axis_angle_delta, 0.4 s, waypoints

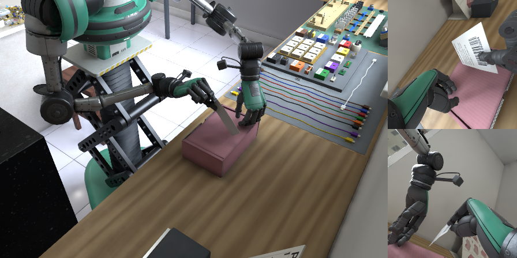R 453 -15 944, 92 -5 -39, 39 -5 92, 0, tips 7 43 123, 17 46 124, 6 43 74, -10 40 66, -22 39 59. L 498 72 854, -27 1 -96, -84 49 24, 13, tips 15 -33 124, 21 -62 125, 4 -60 125, -13 -62 122, -28 -63 109. Base. Camera 846 -684 1535, -43 61 -67, 81 59 2

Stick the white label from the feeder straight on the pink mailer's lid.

right position: 0.1 0.2 0.8; rotation: 0.87 -0.18 -0.46 15.5; gripper: 0.0; thumb: 0.8 0.1 0.1; index: -0.1 0.4 0.1; middle: 0.0 0.0 -0.1; ring: 0.0 0.0 0.0; little: 0.0 0.0 -0.1
left position: 0.0 0.1 -0.6; rotation: 0.04 0.97 0.23 0.6; gripper: 1.9; thumb: 0.0 -0.1 0.0; index: 0.0 -0.1 0.0; middle: -0.1 -1.0 0.4; ring: 0.0 -0.3 0.1; little: 0.0 -0.1 0.0
base: 0.0 0.0 0.0
